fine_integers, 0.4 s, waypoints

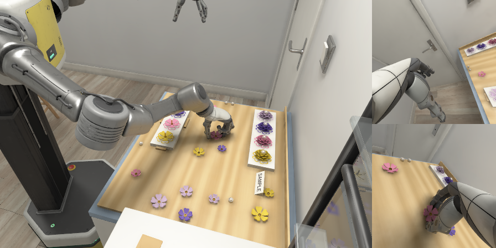R 718 -207 28, 1 0 -100, 98 21 1, 44, tips 13 17 134, 26 78 136, 7 78 136, -11 43 71. L 642 190 336, 0 0 -100, -100 0 0, 104, tips 9 10 133, 25 -112 135, 6 -113 135, -11 -113 131. Base. Camera 524 -952 702, 8 77 -64, 100 -9 1
71812,-20673,2802,19752,24372,127,4444,1309,1720,13416,2554,7769,13600,691,7799,13568,-1082,4341,7131,64242,18977,33580,22213,-22202,-34,10370,877,990,13310,2490,-11247,13484,649,-11255,13532,-1138,-11329,13127,0,0,0

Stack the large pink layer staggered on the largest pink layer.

71493,-20566,4489,19754,24382,124,4111,1314,2049,13410,2546,7752,13580,690,7823,13552,-1082,4341,6931,64259,18952,33557,22218,-22208,-24,10370,877,990,13309,2490,-11247,13484,649,-11254,13532,-1138,-11329,13127,24,-46,-1
